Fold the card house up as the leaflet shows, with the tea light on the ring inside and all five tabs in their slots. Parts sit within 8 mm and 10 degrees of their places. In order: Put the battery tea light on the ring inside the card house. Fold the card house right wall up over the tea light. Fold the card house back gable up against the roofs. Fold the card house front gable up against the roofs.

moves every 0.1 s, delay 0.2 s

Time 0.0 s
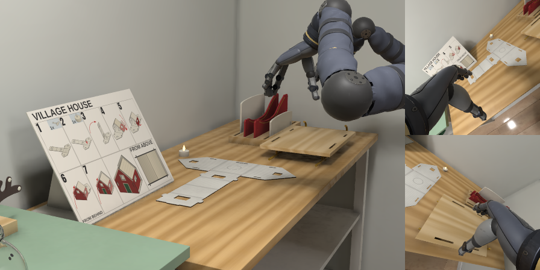C514 R600572724500600500419500558096t515488623i521606624m504606625r487607622l472604602e688563730 L553558603500600500581500442096t515512623i521394624m504394625r488393622l472396602e565545517

hold
R500497500 L500497500
R500490500e500491500 L500490500e500491500
R500482500e500482500 L500482500e500482500
R500476500e500477500 L501476500e500478501
R501474499e499476500 L501474499e499477502
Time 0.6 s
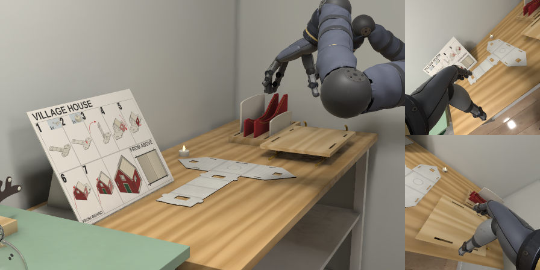C514 R600568725500600500419500558096t515488623i521606624m504606625r487607622l472604602e688559730 L553553603500600500581500442096t515512623i521394624m504394625r488393622l472396602e564541517

R500474500e499476500 L500475500e499476501
R500477500e500478500 L500478500e500477500
R500483500e502481500 L500483500e501479498
R500491500e503487500 L500491500e502486497
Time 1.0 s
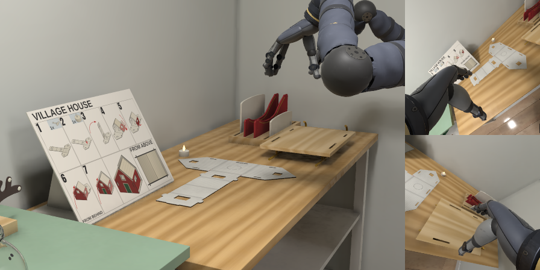C514 R600558725500600500419500558096t515488623i521606624m504606625r487607622l472604602e687551730 L553544603500600500581500442096t515512623i521394624m504394625r488393622l472396602e564534518

R500498500
hold
hold
hold
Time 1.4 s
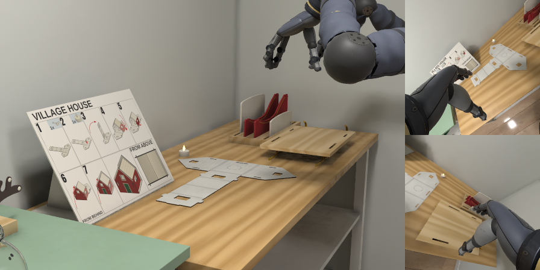C514 R600555724500600500419500558096t515488623i521606624m504606625r487607622l472604602e688546730 L553540603500600500581500442096t515512623i521394624m504394625r488393622l472396602e565528517

hold
B502500505
B507500516
B514500531
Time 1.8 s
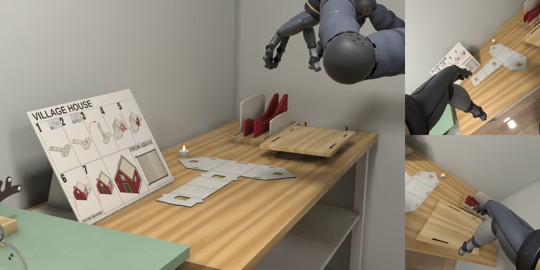C514 R599555724500600500419500558096t515488623i521606624m504606625r487607622l472604602e687546730 L553540603500600500581500442096t515512623i521394624m504394625r488393622l472396602e565528517

R497501499 L497501499 B521501545
R496501499 L497501499 B526501556
B530502564
L500500499 B533502569
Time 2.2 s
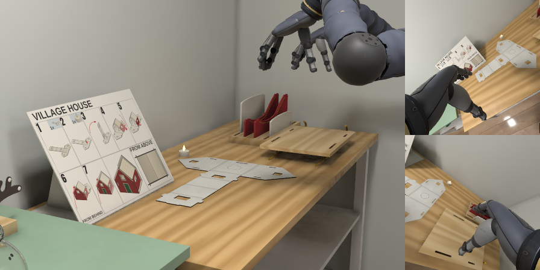C514 R581555719500600500413500549096t515488623i521606624m504606625r487607622l472604602e672546733 L548540593500600500587500451096t515512623i521394624m504394625r488393622l472396602e567528510

R500499499 B534502572
B534502572
B532502570
B529502563
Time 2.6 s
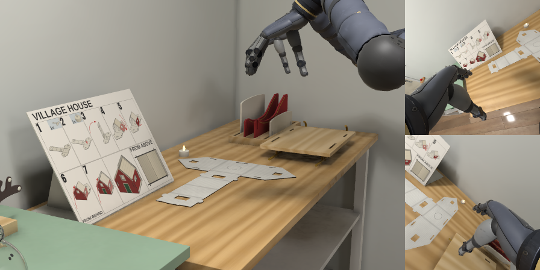C514 R545555702500600500405500530096t515488623i521606624m504606625r487607622l472604602e632546735 L538540572500600500595500470096t515512623i521394624m504394625r488393622l472396602e575528495

B525502554
B520501542
R502499501 B514501528
R502499502 L501499502 B507500514
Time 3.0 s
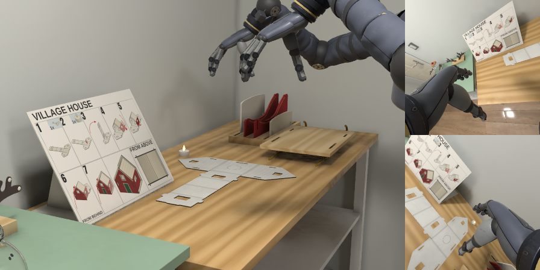C514 R515555679500600500401500511096t515488623i521606624m504606625r487607622l472604602e589545727 L534540551500600500599500489096t515512623i521394624m504394625r488393622l472396602e587528481

R502499503
hold
hold
hold
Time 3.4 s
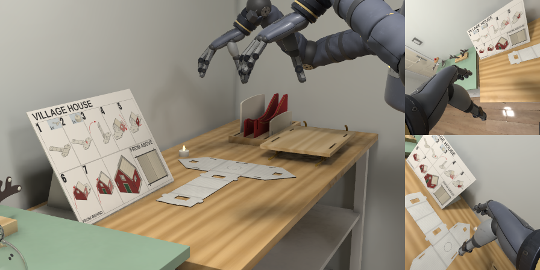C514 R512555677500600500400500508096t515488623i521606624m504606625r487607622l472604602e584545726 L534540548500600500600500492096t515512623i521394624m504394625r488393622l472396602e588528480

hold
hold
R501500500
hold
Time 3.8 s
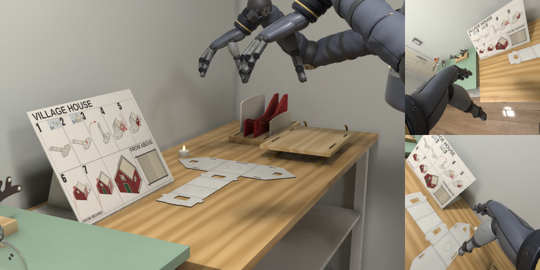C514 R512555677500600500400500508096t515488623i521606624m504606625r487607622l472604602e585545726 L534540548500600500600500492096t515512623i521394624m504394625r488393622l472396602e588528480

hold
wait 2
Ri501500500r500489501l500498501
Ri502500500m501500500r500458494l502476507
Rm502500500r502436467l506446496
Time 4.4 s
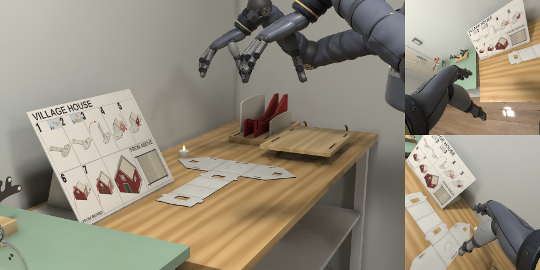C514 R512555676500600500400500508096t515488623i521606624m504606625r487605622l472604602e585546726 L534540548500600500600500492096t515512623i521394624m504394625r488393622l472396602e588528480

Ri502500500m502500500r503447447l507438468
Rr502475452l504461454
Rl502487464
hold
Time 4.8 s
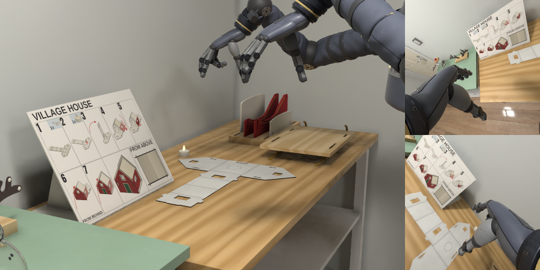C514 R512555676500600500400500508096t515488623i524605624m506606625r490539574l478538578e585546726 L534540548500600500600500492096t515512623i521394624m504394625r488393622l472396602e588528480

hold
Rr500500499l501500498 Lm500502500
Li498500500m500519499r500511501l500502501
Rl500500498 Li496500500m500544485r500542494l502524507
Rl500500498 Li495500500m501556462r502564467l506554496
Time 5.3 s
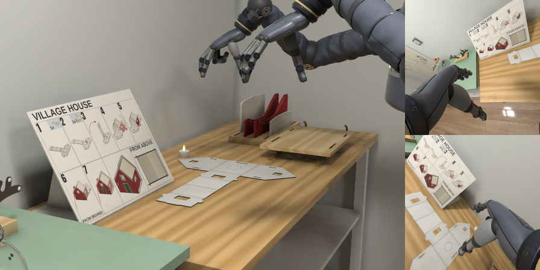C514 R512555676500600500400500508096t515488623i524605624m506606625r490540567l479539563e585546726 L534540548500600500600500492096t515512623i521394624m504394625r488393622l472396602e588528480

Lm502543456r503553448l507562468
Rl500500498 Li498500500m502519467r502525453l504539454
Ll502513464
Lm501501493r500500492
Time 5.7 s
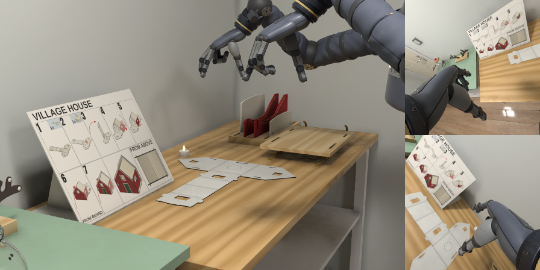C514 R512555676500600500400500508096t515488623i524605624m506606625r490540566l478539561e585546726 L534540548500600500600500492072t515512623i516396624m505455586r490460582l478458588e588528480

Rt500501500i500499500m500499500 Lt500499500i500501500m500500496r500500497l501500494
R499502502t500509501i500488501m500491500 L498502503t500491501i500509501
R497506506t500512501i500485501m500488500 L496504508500501500500t500488501i500511501
R493512512500501500500t500514501i500487500m500488500 L491508516t500486500i499515496
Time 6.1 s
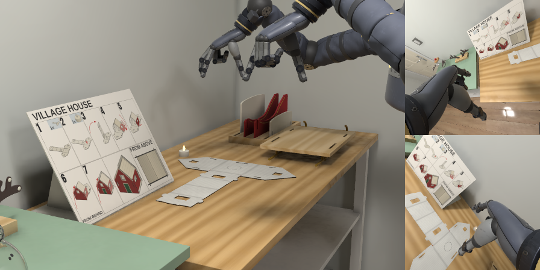C514 R512555676500600500400500508096t515488623i524604625m506606625r490540566l478539559e585546726 L534540549500600500600500492070t515511623i516396624m506456575r490460567l479461562e588528480

R489518518500502500500t500510500i500496500m500490500 L486513524500502500500t500488494i500514490l500500499
R485524525500502500500t500504500i500497500m500495500 L481517531500503500500t500487487i501514483
R482529529500502500500t500502500m500499500 L477520537500504500500t501485488i500509494m500500499
R481531532500503500500t500501500m500498500 L476522541500504500500t501483496i501513498m500500497r500499498l500500498
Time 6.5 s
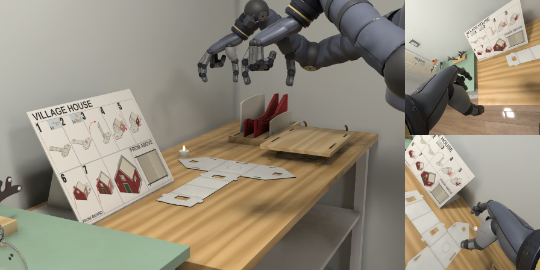C514 R509559681500600500400500510073t515503624i524590625m506593625r490540566l478539559e587547727 L530544555500600500599500490047t515496623i515413621m506456575r490460566l479461560e581531484

R481533533 L477523542500504500500t500498495i500501496m500501500r500499500l501500500
R481533533500502501500 L480524542500504501500t499502495
R480532532500503501500 L485525541500504501500m500500501r500500501l500500501
R480532532500503500500 L491527541500504501500t500502497
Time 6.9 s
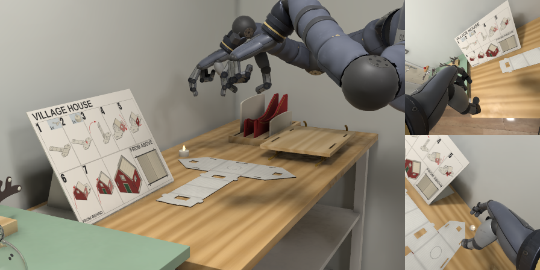C514 R500575696501600500401501513069t515505624i524588625m506589625r490540566l478539559e592552729 L519554574501600500599499483025t516481612i516426610m506457573r490459566l479461559e565539501

R481532532500503500500 L496530542501504500500e485514528
R481532532500503501500 L500531542501504500500
R481532532501503501500 L502531542500504501500
R482533531 L503531542500504501500
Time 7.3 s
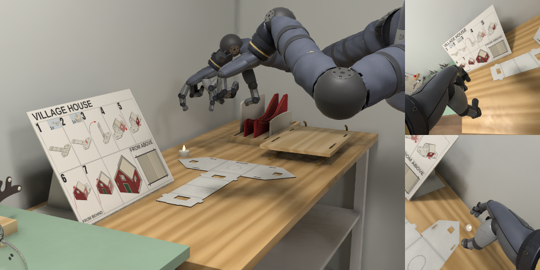C514 R491589711501600499402501518068t515505624i524588625m506589625r490540566l478539559e591555727 L516567592501600500597499477030t516484607i516422607m506456574r490459566l478461560e558545514

R483534529500502500500 L504531542500504500500
R485532523500502501500 L506532541500504500500
R488527517500502501500 L507532541501505500500
R493521511 L508532541501505500500e497514530
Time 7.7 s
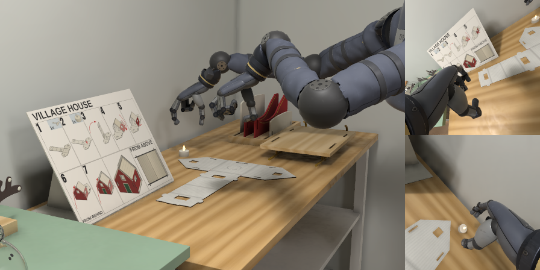C514 R484602723501600500402501521068t515505624i524588625m506589625r490540566l478539559e588557723 L517579609500600499596500472030t516484607i516422607m506456574r490459566l478461560e555551525

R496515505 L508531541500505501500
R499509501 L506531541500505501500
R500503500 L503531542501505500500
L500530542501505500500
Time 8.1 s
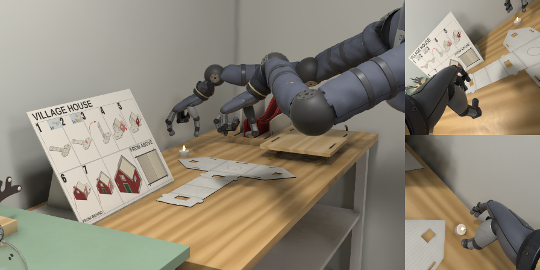C514 R481612728500600499403500522068t515505624i524588625m506589625r490540566l478539559e584559719 L520593627500600499594500465030t516484607i516422607m506456574r490459566l478461560e553558539

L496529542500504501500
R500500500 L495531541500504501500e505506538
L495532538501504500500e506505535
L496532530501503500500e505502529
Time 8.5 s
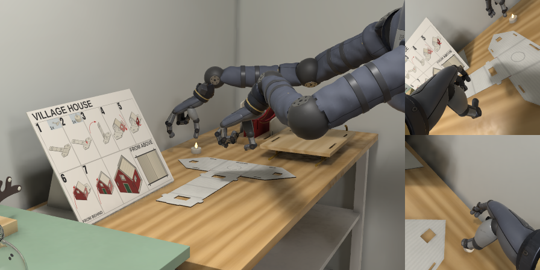C514 R481613728500600500403500522068t515505624i524588625m506589625r490540566l478539559e584559719 L520608648500600499591500458030t516484607i516422607m506456574r490459566l478461560e555564559

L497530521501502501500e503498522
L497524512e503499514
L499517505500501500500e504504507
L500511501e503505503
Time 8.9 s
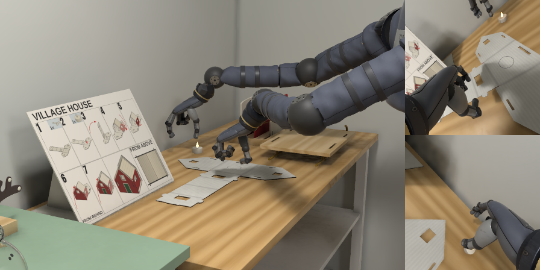C514 R481613728500600500403500522068t515505624i524588625m506589625r490540566l478539559e584559719 L518622660500600500589500454030t516484607i516422607m506456574r490459566l478461560e557564570

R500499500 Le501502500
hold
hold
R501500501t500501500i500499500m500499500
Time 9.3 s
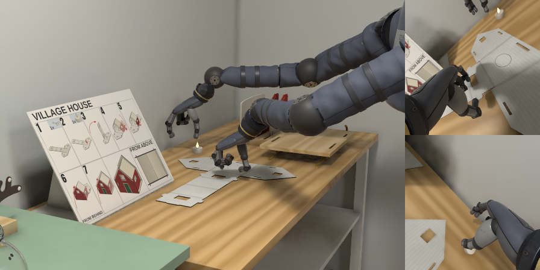C514 R481613728500600500403500522068t515505624i524588625m506589625r490540566l478539559e584559719 L518626661500600499588500453030t516484607i516422607m506456574r490459566l478461560e558565571

R506500505t500509500i500491500m500491500
R512501512t500512500i500488500m500488500
R520502519t500512500i500488500m500488500e520499517
R525506523500500500500t500511500i500488500m500488500e524498520
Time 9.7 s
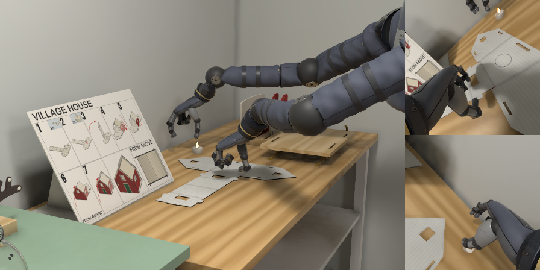C514 R483613731500600500403500522055t515512624i524581625m506581625r490540566l478539559e587559721 L518626660500600500588500453030t516484607i516422607m506456574r490459566l478461560e558565571

R521515520t500510500i500488500m500488500e519503512
R513524512t500509500i500488500m500488500
R506527505t500510500i500494500m500494500
R501526501501500500500t500506500i500495500m500495500
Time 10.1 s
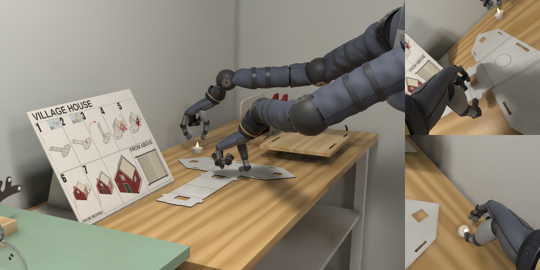C514 R491618738500600500403500522031t515523624i524568626m506569626r490540566l478539559e594559726 L518625661500600500588500453030t516484607i516422607m506456574r490459566l478461560e558565571

R500519500t500503499i500497499m500497499r500501499
R502515499t500507498i499494499m500496500r500500497l501501498
R502516500t501511497i499493498m500495499
Ri499493498r500500497l501501497
